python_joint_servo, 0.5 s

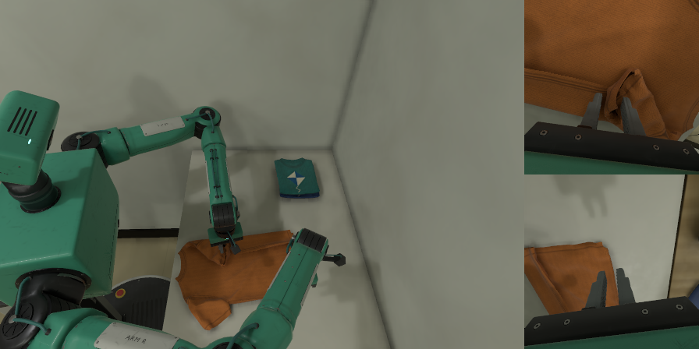R joints 109 30 -121 88 -72 70 -125, 652 -173 141, -1 1 -100, -8 -100 -1, 16. L joints 85 24 -103 113 79 -78 5, 459 33 40, 1 1 -100, -100 -6 -1, 30. Torso joints 610. Base. Camera 428 -515 1018, 18 66 -73, 97 -22 4
right.servo_j([1.894, 0.518, -2.111, 1.530, -1.249, 1.215, -2.179])
right.gripper.move(0.016)
left.servo_j([1.485, 0.411, -1.806, 1.980, 1.375, -1.369, 0.088])
left.gripper.move(0.030)
torso.move(0.610)
base.move(0.000, 0.000, 0.000)

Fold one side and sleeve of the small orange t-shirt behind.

left.servo_j([1.485, 0.411, -1.805, 1.979, 1.377, -1.370, 0.086])
left.gripper.move(0.000)
